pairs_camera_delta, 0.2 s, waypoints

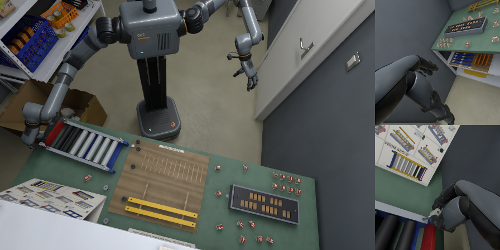R -794 102 1038, -9 43 90, -53 74 -41, 10, tips 17 33 123, 25 60 124, 6 58 124, -13 42 56. L 318 -249 1099, -9 43 90, -67 -69 26, 96, tips 17 13 122, 29 -106 123, 6 -107 125, -18 -107 121. Base. Camera 1178, 9 -43 -90

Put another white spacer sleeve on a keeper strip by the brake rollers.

R: position x=+0 y=+3 z=+4 rotation rx=-1.3 ry=-0.8 rz=+0.2 grip=-10 thumb thumb_x=+0 thumb_y=+6 thumb_z=-1 index index_x=+0 index_y=-4 index_z=-1 middle middle_x=+0 middle_y=-3 middle_z=-1 ring ring_x=+0 ring_y=+0 ring_z=+0 | L: position x=+0 y=+0 z=+0 | base forward=+0 left=+0 turn_left=+0.0
